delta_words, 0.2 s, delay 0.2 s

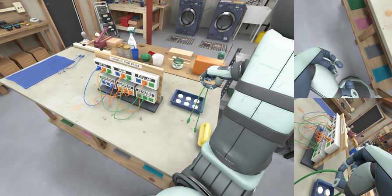R 236 326 385, -16 97 17, -66 -23 72, 0, tips 15 31 91, 16 42 92, 5 38 52, -8 36 47. L -507 336 43, 75 57 32, 65 -72 -24, 20, tips 14 -17 90, 14 -62 91, 5 -37 62, -8 -34 55. Base. Head -37 46. Camera 681, 0 72 70, 100 0 0

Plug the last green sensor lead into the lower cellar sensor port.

R left 2 down 4 ccw 3 tipright 1t501507496i502493495m500500500r500500500 L right 0 tipaway 0 open 1t500500500i500500500m500500499r500500500 B500500500 E500500
